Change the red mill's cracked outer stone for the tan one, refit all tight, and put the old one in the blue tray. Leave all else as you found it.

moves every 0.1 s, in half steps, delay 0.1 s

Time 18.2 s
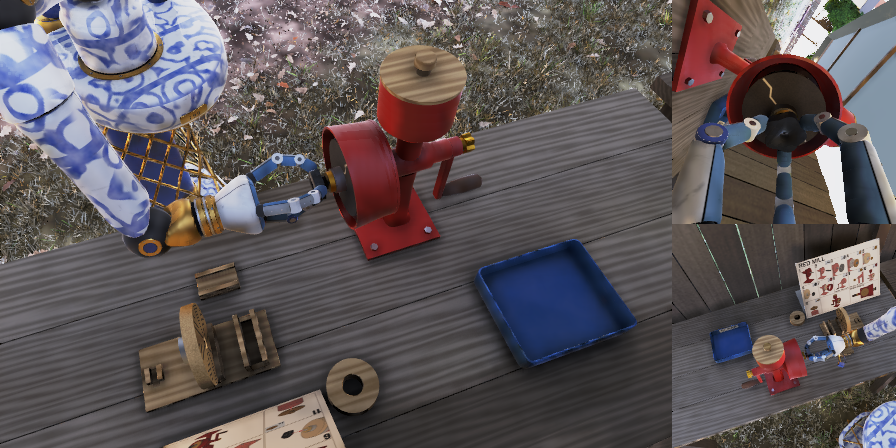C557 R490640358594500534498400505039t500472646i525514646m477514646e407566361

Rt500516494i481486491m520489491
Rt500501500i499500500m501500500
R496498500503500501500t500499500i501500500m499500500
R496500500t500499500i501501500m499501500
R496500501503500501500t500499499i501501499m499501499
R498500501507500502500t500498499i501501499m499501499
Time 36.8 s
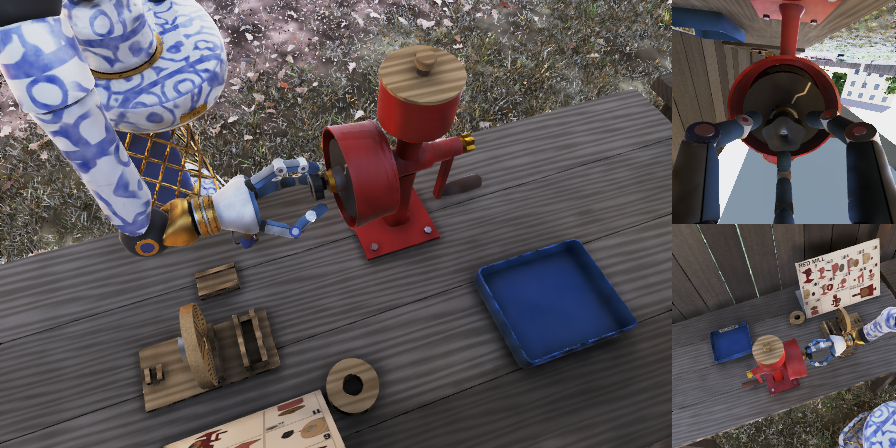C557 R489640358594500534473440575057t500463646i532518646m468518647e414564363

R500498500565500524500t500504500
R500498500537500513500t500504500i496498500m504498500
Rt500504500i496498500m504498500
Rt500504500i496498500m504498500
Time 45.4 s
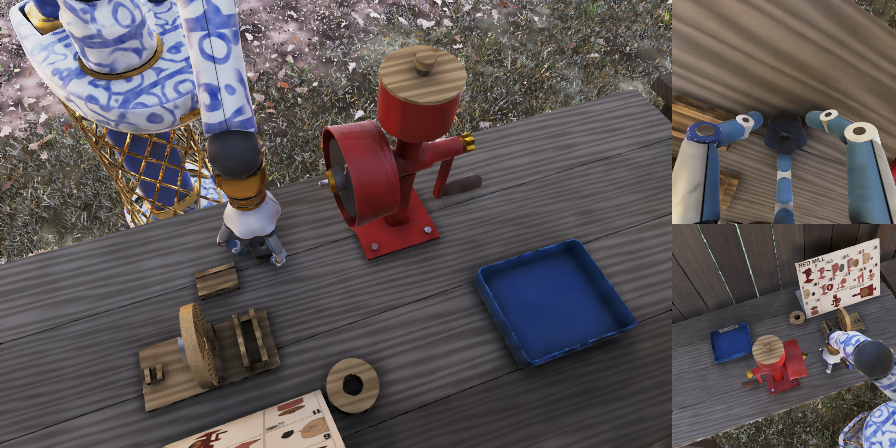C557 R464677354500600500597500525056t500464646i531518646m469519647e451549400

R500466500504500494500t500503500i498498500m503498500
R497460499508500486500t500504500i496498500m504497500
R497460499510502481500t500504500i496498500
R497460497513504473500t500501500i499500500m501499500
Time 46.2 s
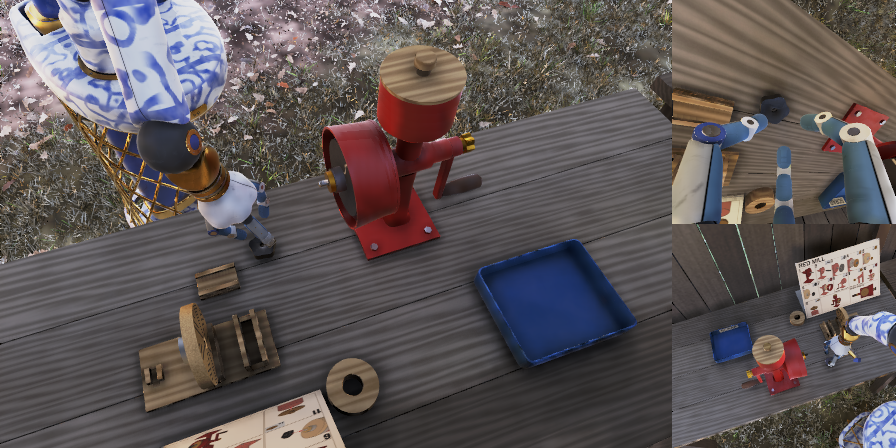C557 R465662354530595513593468520043t500470646i526515646m475514646e432538392

R505468496517504466500
R505470496516502464500
R506472498516502464500
R508474499515504466500
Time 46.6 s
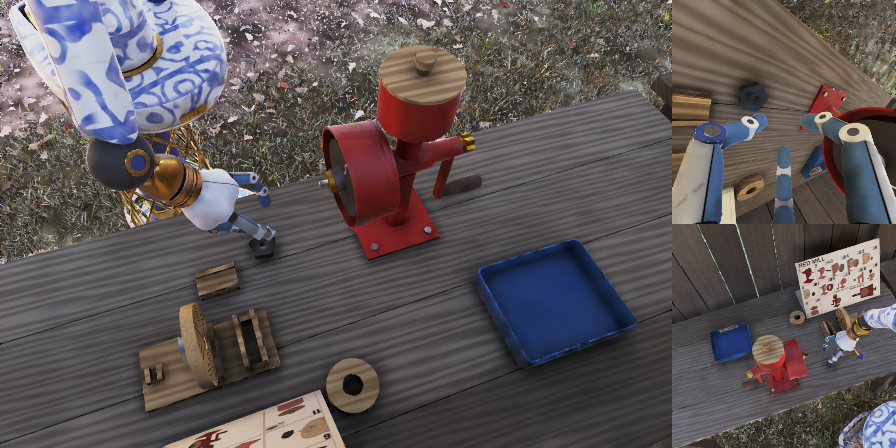C557 R467654353553582523581443513045t500469647i526515646m474515646e421537386

R511476500515504466500
R513476501517502466500
R513478501517502466500
R515480501517504466500
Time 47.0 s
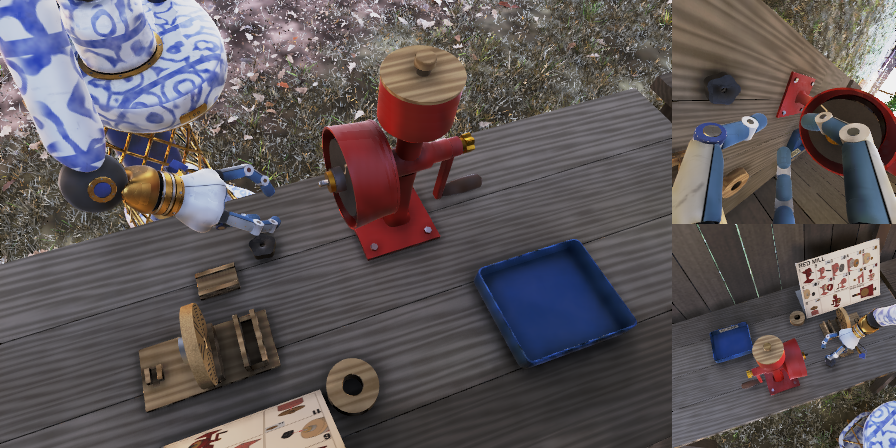C557 R470648353574560530563422502045t500469647i526516646m473515647e411542377

R519484504517504466500
R521486505514504464500
R523486504514504464500e485542467
R526488505517502466500
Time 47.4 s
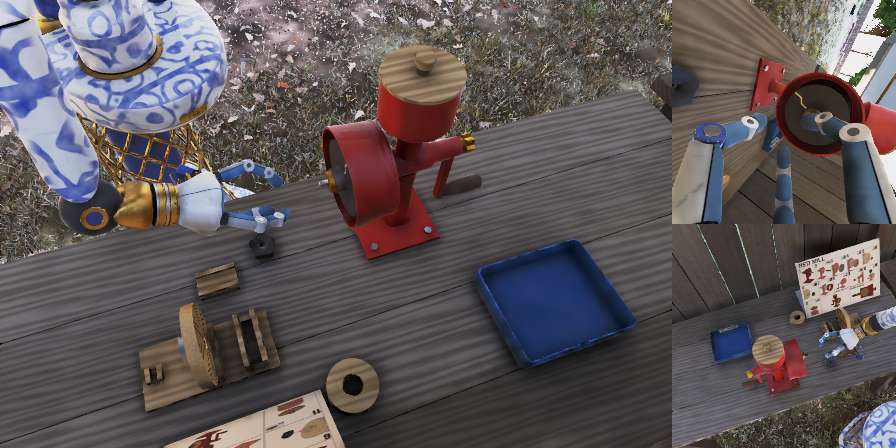C557 R475643354587535533540409491045t500469647i526516646m473515647e407550370

R529490508517502466500
R532492511515504466500
R535494512512504470500
R541496512510502477500
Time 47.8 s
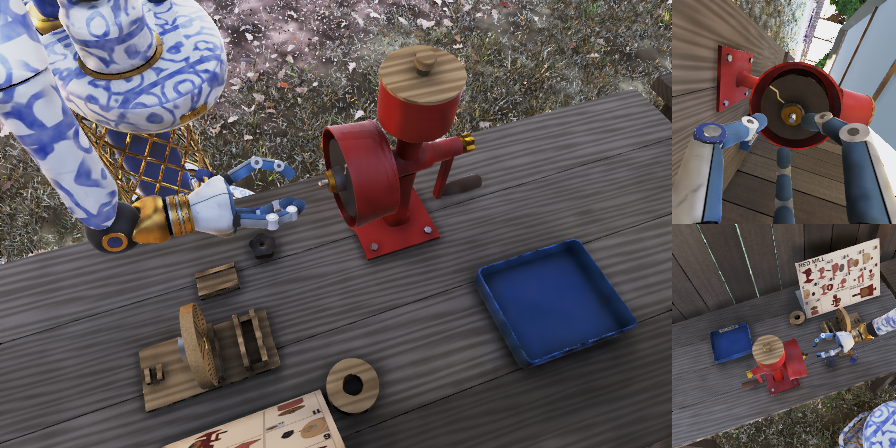C557 R482641356593510534517404480045t500469647i526516646m473515647e405561363

R544498513509502484500
R543498516505502490500
R538498515
R530498512
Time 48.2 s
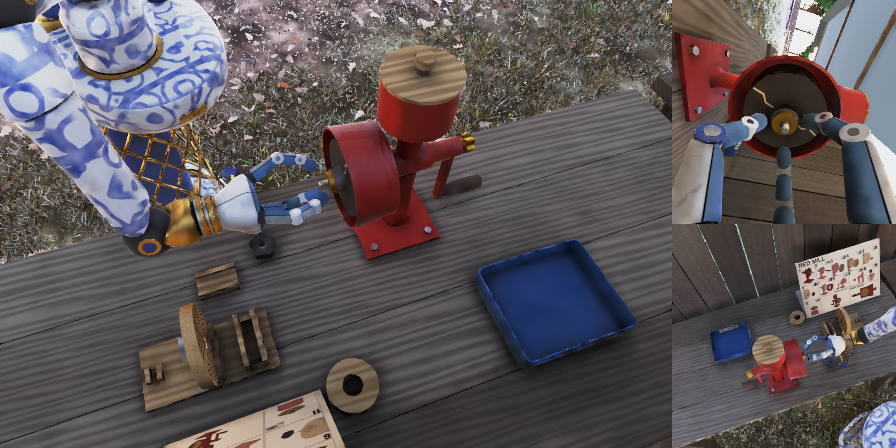C557 R491640359594500534509403476045t500469647i526516646m473515647e407566361

R520500507502500499500t500504500i498498500m503499500
R513500506t500505500i496498500m504498500
R510500503t500505500m504498500
Rt500505500i496498500m504497500
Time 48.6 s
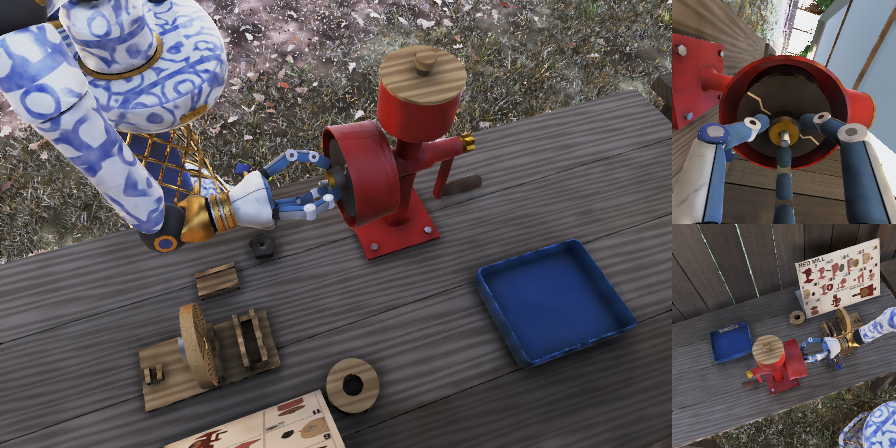C557 R495640361594499534508404475038t500474647i524514646m476514647e410566362

Rt500505500i496498500m504497500
R500498500501500502500t500504499i496497499m504497499
Rt500510496i489493495m512493495
Rt500516492i481489490m519489490
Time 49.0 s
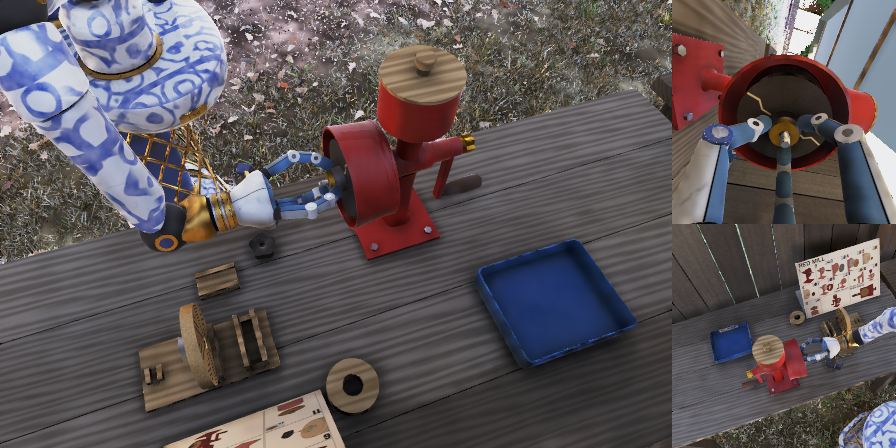C557 R495640361594500534509404475034t500475647i522513646m478512647e410566362

R501500502502500499500t500514494i484491493m516491492
Rt500508497i490495496m510495496
Rt500507498i490494496
Rt500508497i488493495m512494495
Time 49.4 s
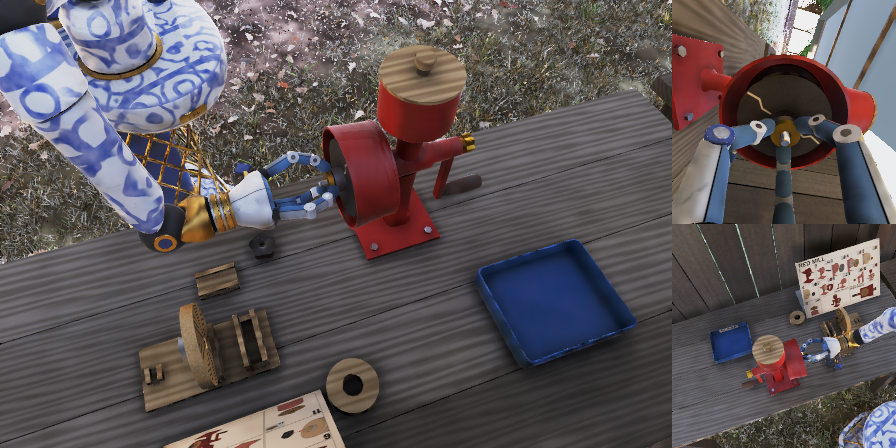C557 R494640360594500534509404474026t500481645i519511645m481510645e410566362

R500500500i487493494m513493494
R493500498t500509496i486492493m514492493
R483500494
R470498490t500511495i484491492m516491491
R461498487498500505500t500512495i483490492m517491491
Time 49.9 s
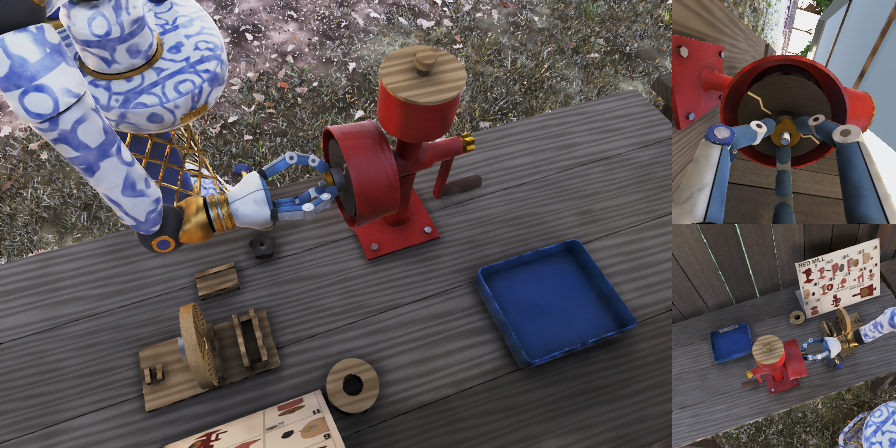C557 R493640360594500534509404474026t500481645i519511645m481510645e409566361

R460500486497500510500i482490491m518492491
R463500487493500516500
R466500485492500523500
R470502484490498530500
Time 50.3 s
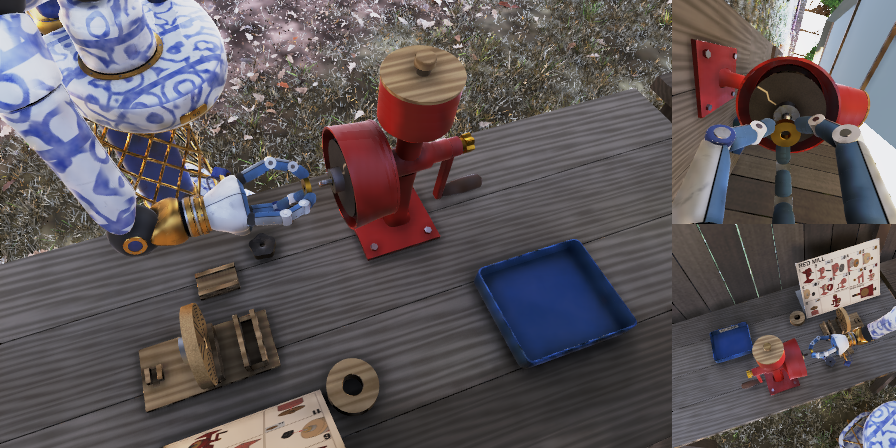C557 R484640356594510533518404477026t500480645i520511645m481510645e405559364

R476502482487498533500
R480504482486500536500
R482508481488500535500
R486512480488500535500
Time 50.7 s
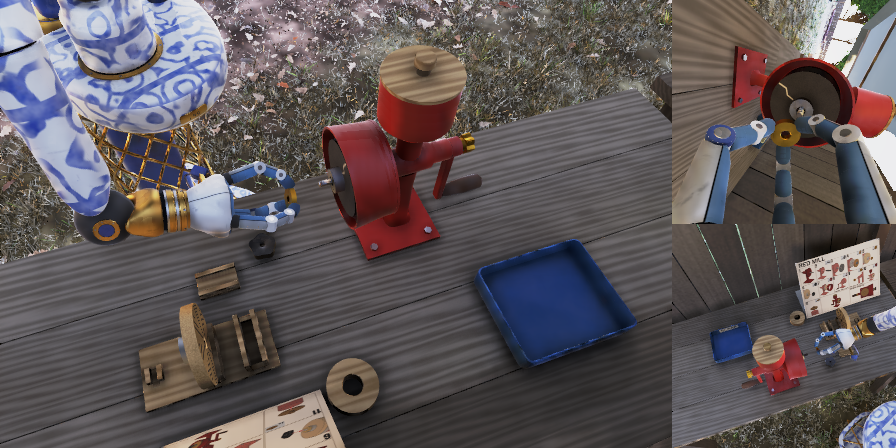C557 R478642352588535532541410486026t500480645i520511645m481510645e408549371

R488514479489500537500
R492514479487500537500e536472533
R494518479486500536500e540478532
R496520480486500536500
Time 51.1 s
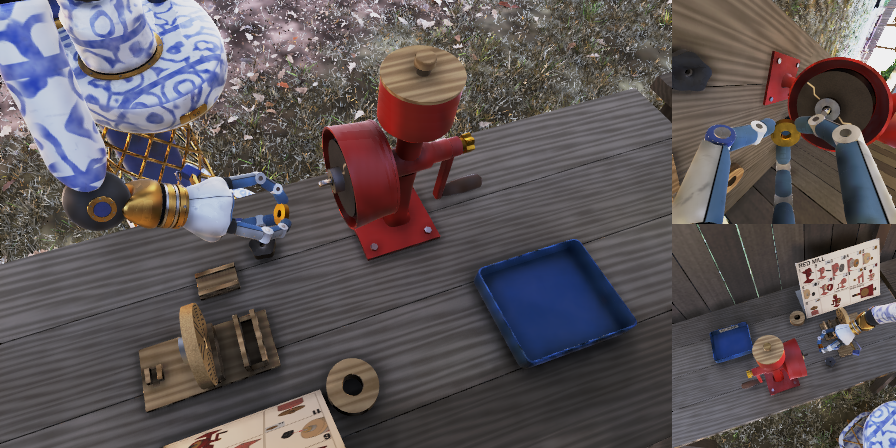C557 R476646348575560527564423494026t500480645i520511645m481510645e415543377

R499522481488498535500
R504524481488500535500
R505528481487500537500
R504530483487500537500
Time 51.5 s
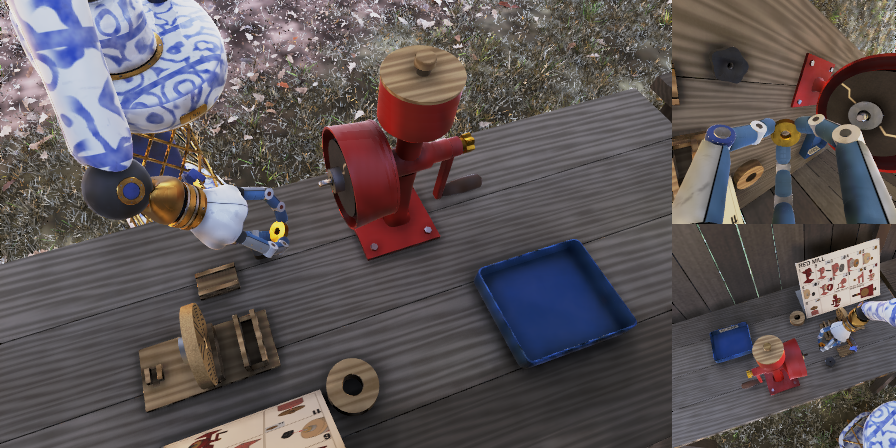C557 R475651344559577522579439500026t500480645i520511645m481510645e421542381

R507532484486500536500
R508536486486500536500t500513494m518493491
R508538488486500536500
R509540490486500536500
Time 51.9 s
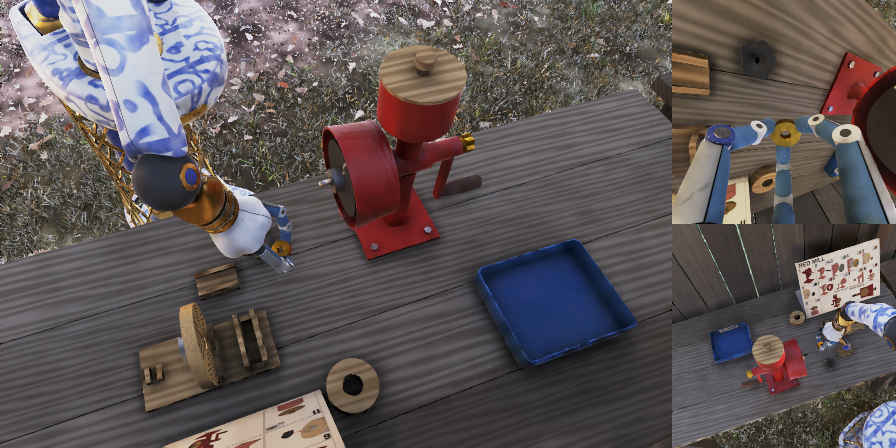C557 R476659340536592514593463505026t500481645i520511645m481510645e433544386

R508544493488500535500
R509550495489500532500
R507552495490500530500
R506548498492500523500
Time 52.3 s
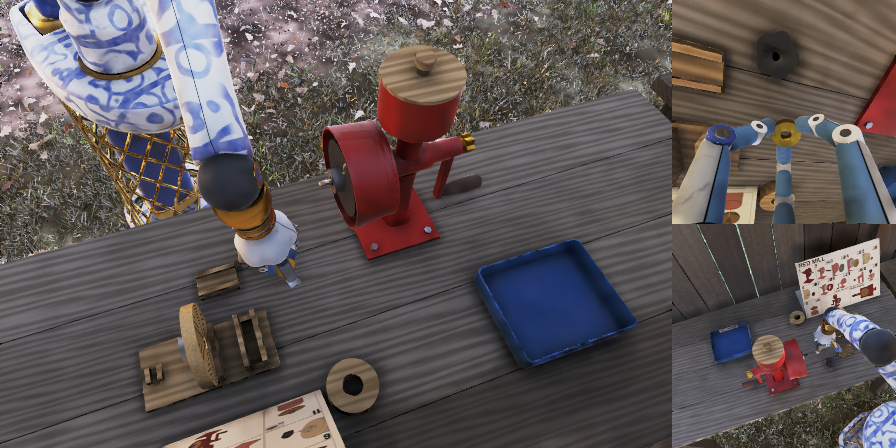C557 R477670337509599504599490508026t500481645i520511646m482510645e450555392

R504542499492500514500
R502530499496500506500
R498520501e511516502
R499512503
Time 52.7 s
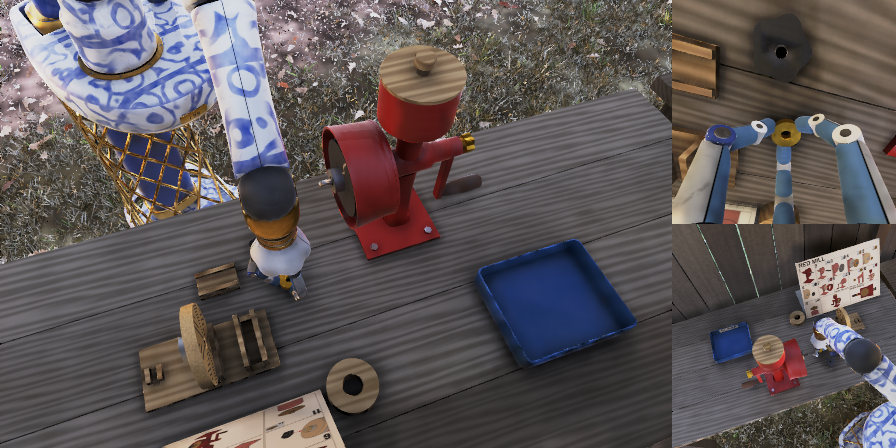C557 R477678337500600500600500508026t500481645i520511646m482510645e455561393

R501506502t500509496i486493494m513494494
Rt500503499i496498499m504498499
Rt500499500i501500500m499500500
Rt500499500i501501500m499501500
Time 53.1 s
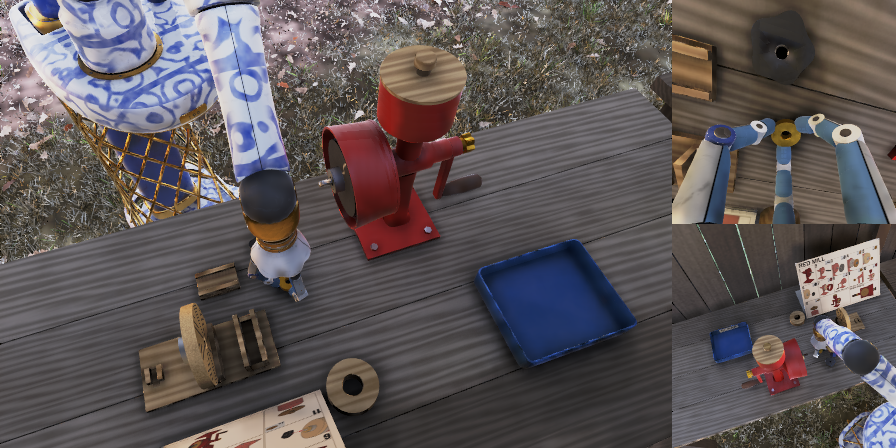C557 R477679337500600500600500508027t500480645i520511646m481510646e456562393

Rt500498500i502501500m499501500
Rt500497500i502502500m498502500
Rt500491501i506504501m494504501
Rt500485501i511507501m489507501
Rt500484501i512508501m487508501
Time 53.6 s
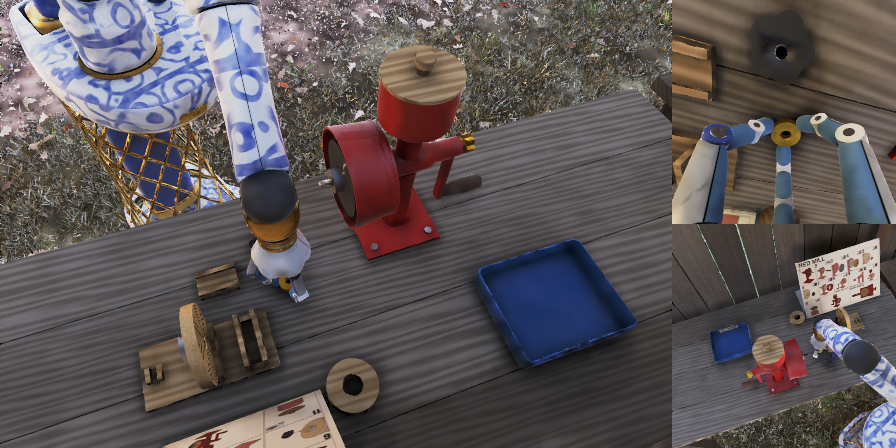C557 R477679337500600500600500508034t500476645i523513645m478512645e456562393

Rt500486501i512508501m488508501
R500498500t500490501i509506501m490506501
R500490500t500497501i503502501m496502501
R498478501503502497500t500511498i486492497m514492497
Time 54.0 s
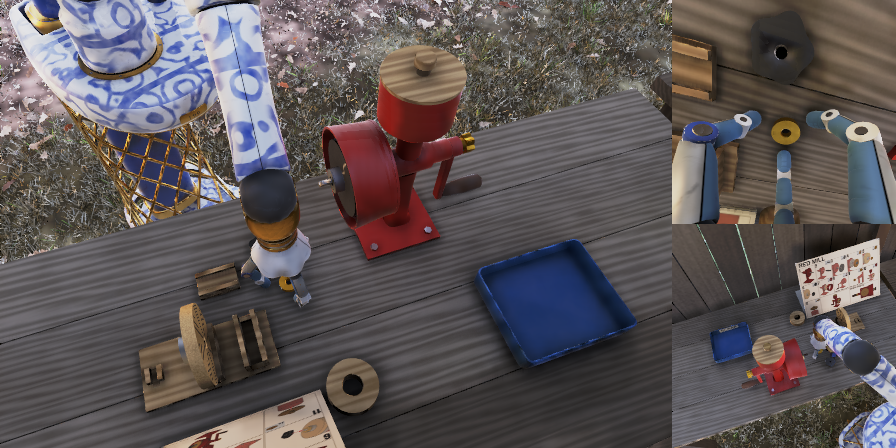C557 R477679337500600500600500508062t500461646i534520646m467519646e456562393

R496464501505502490500t500525493i470482489m530482488
R496458501506500483500t500501500i500500501m500500501
R494456502508500477500t500498501i503501502m497502502
R493456503512500470500t500489504i514508506m485509506
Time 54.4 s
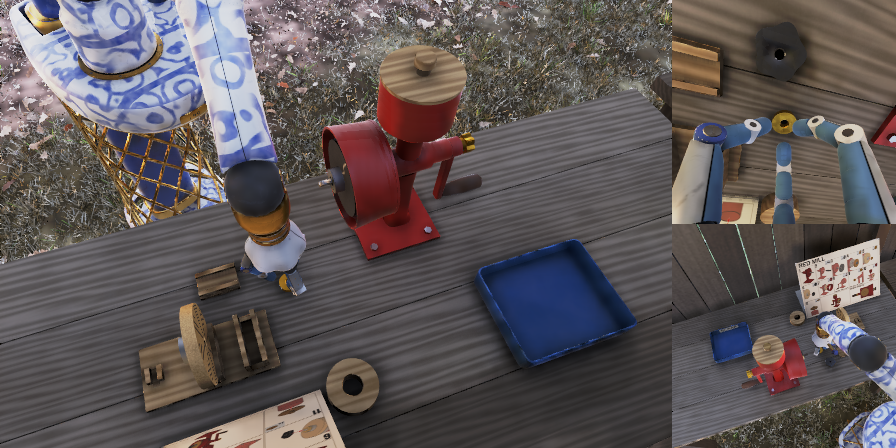C557 R477671337510599504599490507032t500472644i520511643m481511643e448553391

R491456504512500465500i506504502
R492460507512500465500
R493462509514500464500i502501500
R492464512513500463500e438482473
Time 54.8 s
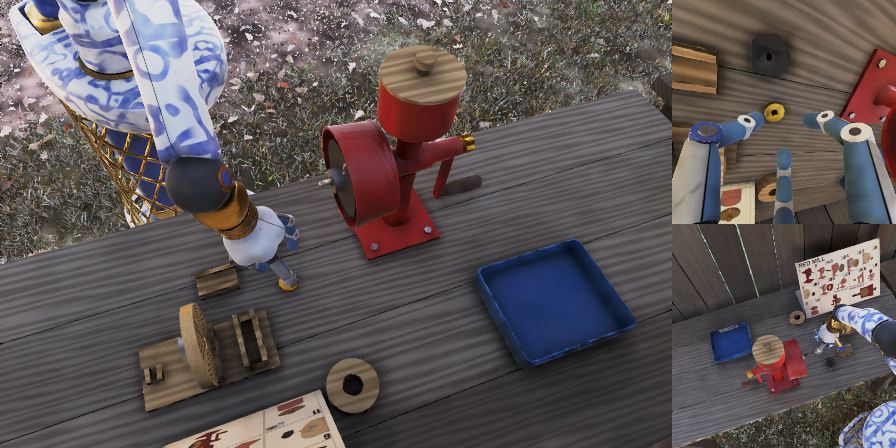C557 R476663339531595511595469506052t500466647i529517647m471517647e436546386

R492464512513500463500
R495468515513498463500
R496470517513498463500
R496472519513500463500
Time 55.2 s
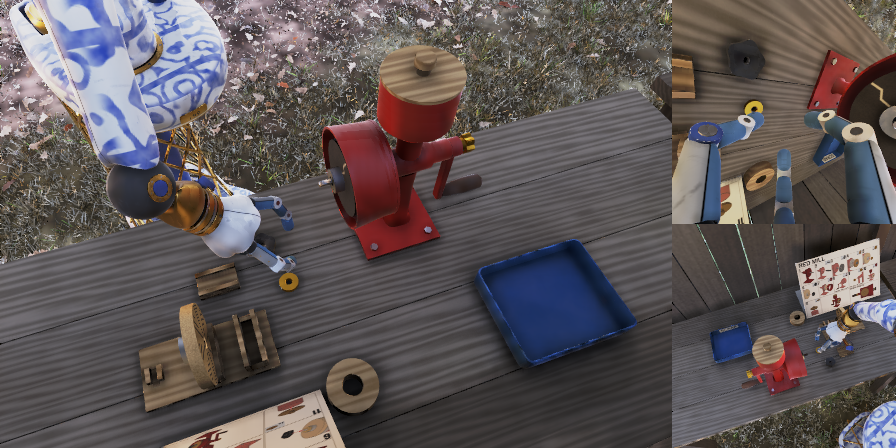C557 R475655342555582519583444502053t500465647i530517647m470517647e423543381

R498474518514500464500
R501476519514500464500
R504478520513500463500
R504480522513500463500
